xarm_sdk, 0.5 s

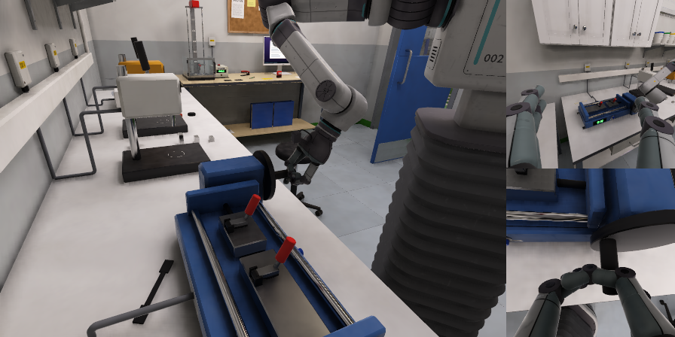R 264 -459 965, 23 -44 -87, -70 -70 16, 0, tips 0 8 130, 12 -19 104, -12 24 149. L 442 96 1350, 38 -92 -7, -93 -38 -4, 126, tips 0 75 145, 12 -74 147, -12 -74 147. Camera 888 -318 1316, -83 -33 -44, -38 92 3
right.set_servo_cartesian([264.3, -459.1, 965.5, 169.4, -27.9, -40.0])
right.set_gripper_position(0)
right.move_thumb(0.0, 7.8, 129.8)
right.move_index(11.5, -19.3, 104.1)
right.move_middle(-11.5, 24.0, 149.0)
left.set_servo_cartesian([442.2, 96.4, 1350.0, -153.8, -85.4, -94.0])
left.set_gripper_position(850)
left.move_thumb(0.0, 75.2, 145.4)
left.move_index(11.5, -74.1, 146.5)
left.move_middle(-11.5, -74.1, 146.5)

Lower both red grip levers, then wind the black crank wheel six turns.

right.set_servo_cartesian([227.2, -494.5, 1002.1, 168.5, -27.6, -39.9])
right.move_thumb(0.0, 17.2, 123.1)
right.move_index(11.5, -21.0, 106.1)
right.move_middle(-11.5, 9.6, 145.8)
left.set_servo_cartesian([442.5, 97.9, 1349.9, -152.8, -85.4, -95.1])
